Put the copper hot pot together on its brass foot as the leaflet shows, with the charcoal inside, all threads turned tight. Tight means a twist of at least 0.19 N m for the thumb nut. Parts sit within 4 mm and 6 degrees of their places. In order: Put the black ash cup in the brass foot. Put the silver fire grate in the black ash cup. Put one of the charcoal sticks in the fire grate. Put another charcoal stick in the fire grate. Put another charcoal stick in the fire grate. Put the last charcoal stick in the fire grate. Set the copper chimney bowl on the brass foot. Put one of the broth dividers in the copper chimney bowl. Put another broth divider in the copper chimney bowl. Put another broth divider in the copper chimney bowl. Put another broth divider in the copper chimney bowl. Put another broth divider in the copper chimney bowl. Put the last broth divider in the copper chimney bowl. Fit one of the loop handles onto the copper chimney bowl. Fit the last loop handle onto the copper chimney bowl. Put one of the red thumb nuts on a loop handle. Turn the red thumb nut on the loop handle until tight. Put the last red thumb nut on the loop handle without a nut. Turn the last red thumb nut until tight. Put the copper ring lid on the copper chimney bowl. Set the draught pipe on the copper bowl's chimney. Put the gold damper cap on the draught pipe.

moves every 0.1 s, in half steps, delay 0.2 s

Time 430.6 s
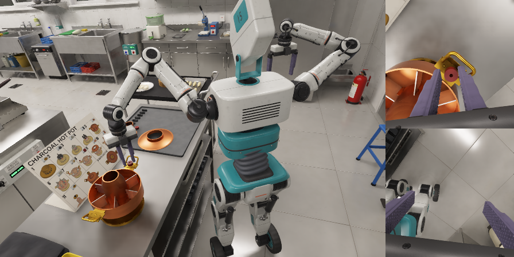C534 R614631565500600500597500524128e676588529 L412674452500600500584500555031e448574510

L493446539500482500500e529506539
L487464573500464500500
L482488606501448498500
L480500622501442498500
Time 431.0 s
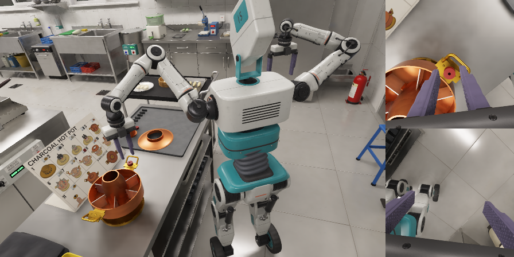C534 R614631564500600500597500524128e676588529 L411664456500600500580501560039e453574514

L478500625500442500500
L478500625502440501500
L478502625502440501500
L477502624502440501500
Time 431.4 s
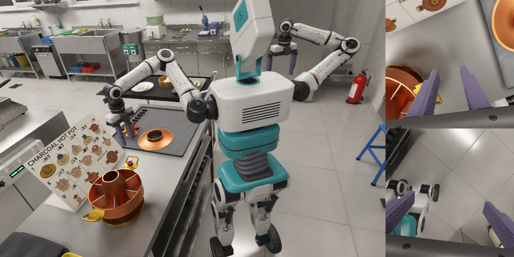C534 R614631565500600500597500524128e676588529 L407662480500600499549501587039e462584530

L477500624502440501500
L477498624502440501500
L478500625502440501500
L478500625503440502500
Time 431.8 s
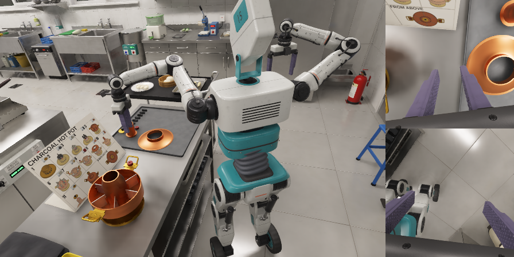C534 R614631565500600500597500524128e676588529 L402663507500600499506501600039e470594539

L477500624503438502500
L475506623502438501500
L476516621503438499500
L476538614503442502500
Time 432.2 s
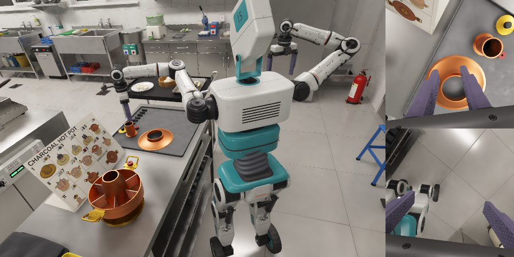C534 R614631565500600500597500524128e676588529 L397663534500600499461501592039e471601542

L478560601503450502500
L483586583503462502500
L484602564503472502500
L486600549503478502500
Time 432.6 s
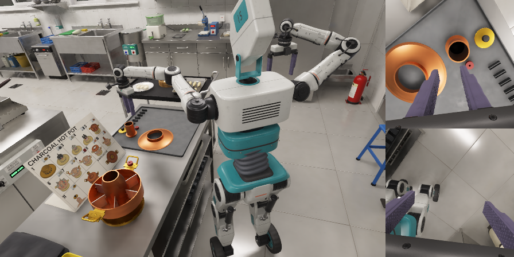C534 R614631565500600500597500524128e676588529 L393669556501600498430502571039e464609541

L489588538503482502500
L491564528503488502500
L493542517503492499500
L494520508
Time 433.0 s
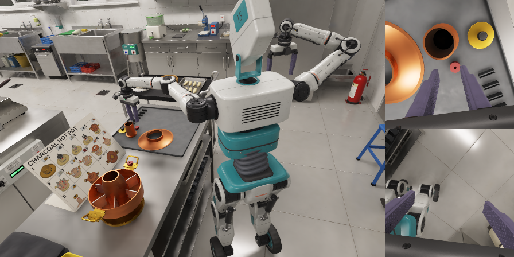C534 R614631565500600500597500524128e676588529 L390692570500600499416501554039e458621539

hold
hold
hold
L500510500
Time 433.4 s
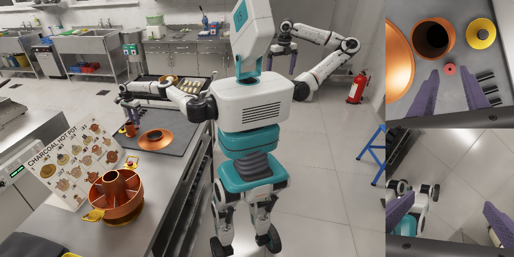C534 R614631565500600500597500524128e676588529 L389698572501600499414501551039e455625537

L500524500
L500532500
L497532501
L498528499
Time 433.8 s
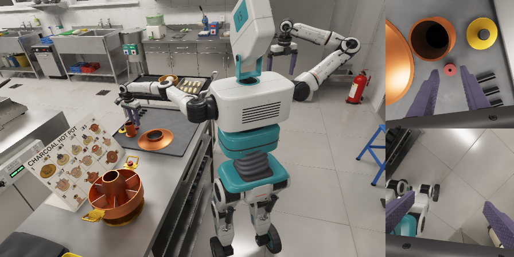C534 R614631565500600500597500524128e676588529 L390700573501600500414501551039e455626537

L500520500
L502510501
L500504500
hold
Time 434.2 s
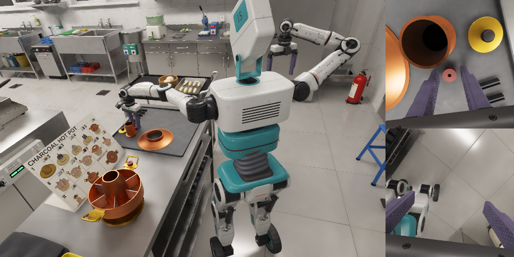C534 R614631565500600500597500524128e676588529 L389706572501600500414501551039e454629536

L500500500500500500461
hold
hold
hold
hold
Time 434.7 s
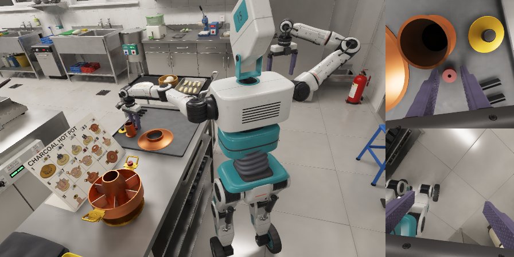C534 R614631565500600500597500524128e676588529 L389707572501600500414501551039e454629536

hold
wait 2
L500482500
L500462500
L499438497499498502500
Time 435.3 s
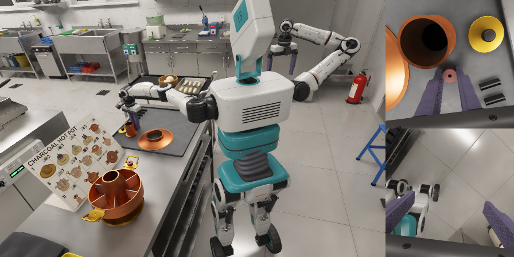C534 R614631565500600500597500524128e676588529 L389706572501600500414501551024e454629536

L499422490499496502500
L500406476500490500500
L498396460500484500500
L497390450498478499500
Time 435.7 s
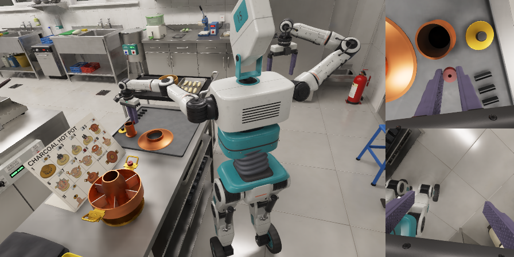C534 R614631565500600500597500524128e676588529 L389692571500600500413500549024e457623538

L498390446498476499500
L499394434498476499500
L498404421498472499500
L496424406498462499500
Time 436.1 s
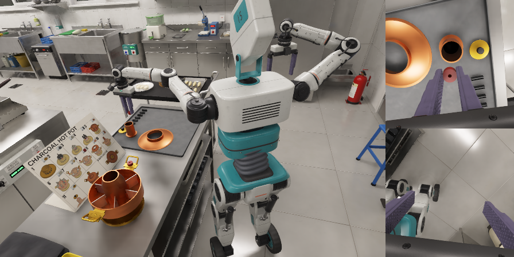C534 R614631565500600500597500524128e676588529 L389668560500600500406500534024e461610539

L494448390498450499500
L494472380498444499500
L495490376498444499500
L494498373498444499500
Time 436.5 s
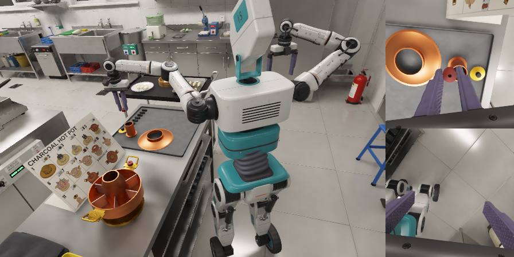C534 R614631565500600500597500524128e676588529 L388654542500600500400500508024e462600538

L494500373498444499500e473490482
L494502373498446499500
L494500373497446501500
L494500373497446501500
